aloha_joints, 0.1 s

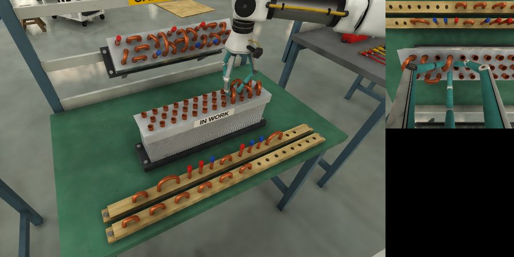R joints 65 51 -72 101 74 -91 -12, 581 -288 183, 0 0 -100, 50 86 0, 27, tips 0 -22 200, 17 10 200, -17 10 200. Torso joints 443. Base. Camera 85 134 620, 62 -34 -70, -46 -89 2
[1.143, 0.891, -1.264, 1.771, 1.296, -1.588, -0.209, 0.16, 0.000, -0.022, 0.200, 0.017, 0.010, 0.200, -0.017, 0.010, 0.200, 0.443, 0.000, 0.000, 0.000]

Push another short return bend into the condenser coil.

[1.157, 0.897, -1.253, 1.786, 1.311, -1.610, -0.193, 0.16, 0.000, -0.023, 0.200, 0.020, 0.011, 0.200, -0.020, 0.012, 0.200, 0.443, 0.000, 0.000, 0.000]
